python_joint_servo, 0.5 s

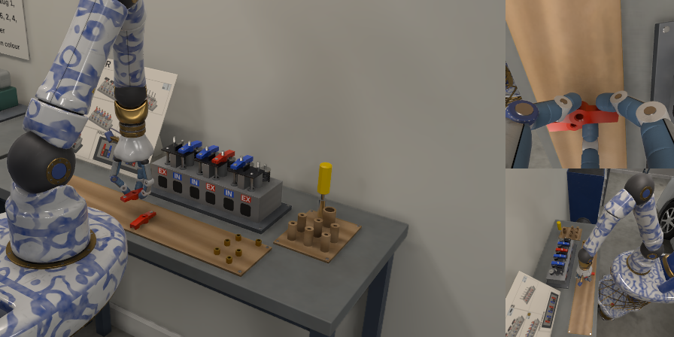R joints 9 28 30 127 -28 31 81, 404 104 56, 0 0 -100, 78 -62 0, 21, tips 0 -19 146, 14 8 146, -17 11 147. Torso joints 553. Base. Camera -567 -798 737, 78 46 -43, 52 -85 4
arm.servo_j([0.164, 0.496, 0.529, 2.218, -0.496, 0.539, 1.419])
arm.gripper.move(0.021)
arm.move_thumb(0.000, -0.019, 0.146)
arm.move_index(0.014, 0.008, 0.146)
arm.move_middle(-0.017, 0.011, 0.147)
torso.move(0.553)
base.move(0.000, 0.000, 0.000)

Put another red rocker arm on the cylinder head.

arm.servo_j([0.266, 0.521, 0.671, 1.805, -0.389, 0.948, 1.157])
arm.gripper.move(0.006)
arm.move_thumb(0.000, -0.015, 0.145)
arm.move_index(0.011, 0.009, 0.145)
arm.move_middle(-0.012, 0.006, 0.144)
torso.move(0.554)
